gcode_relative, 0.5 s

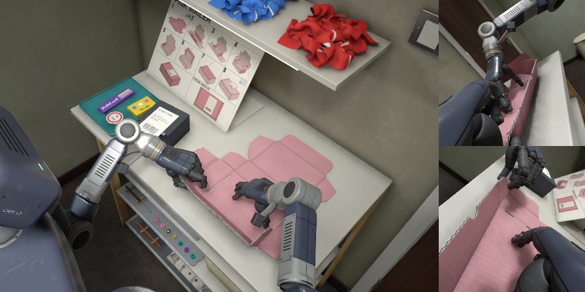R 527 -77 15, 2 3 -100, 9 100 3, 96, tips 15 -12 122, 23 106 124, 7 108 125, -10 40 66, -22 39 60. L 450 68 41, 19 -47 -86, -32 80 -50, 29, tips 16 -16 107, 16 -77 107, 6 -43 74, -10 -40 66, -21 -39 60. Base. Camera 47 -382 925, 48 44 -76, 71 -70 4

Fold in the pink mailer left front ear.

T1 G91 G1 X0.0 Y-0.3 Z-0.1 A0.0 B0.0 C0.0 S88.0
T1 M100 (middle) -0.5 -1.4 0.1
T2 G91 G1 X34.2 Y-17.3 Z16.2 A0.0 B0.1 C-11.0 S29.1
